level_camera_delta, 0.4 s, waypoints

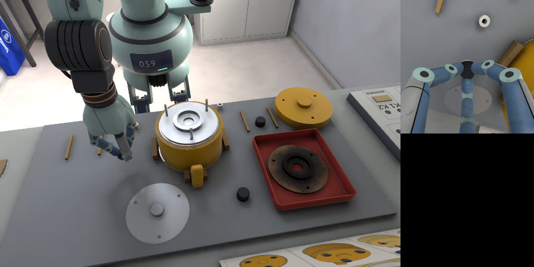R -186 442 351, 0 100 -1, 100 0 9, 15, tips 0 -15 146, 13 8 146, -14 8 146. Base. Camera 518, -2 74 67, 100 2 0

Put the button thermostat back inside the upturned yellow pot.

R551432520501500499485t500509496i489493494m511493494 B500500500
